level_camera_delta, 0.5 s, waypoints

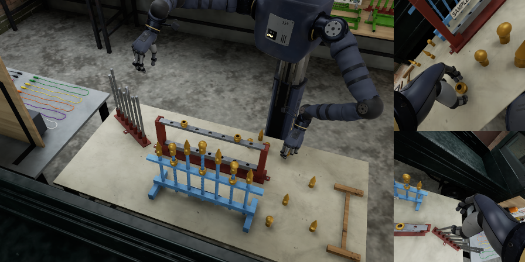R -207 759 1120, 0 100 0, -68 0 -73, 40, tips 15 20 125, 24 74 126, 6 74 125, -10 40 66, -21 39 59. L 425 1232 1068, 0 100 0, 58 0 82, 44, tips 15 -17 124, 23 -77 126, 7 -76 126, -10 -41 66, -21 -39 60. Base. Camera 1252, -1 71 70, 100 1 0

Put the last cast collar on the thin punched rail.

R500500500500500500501t500500500i500501500m500500500r500500501l500500500 L500500500500500500484t500492500i500510500m500510500l500500500 B500500501
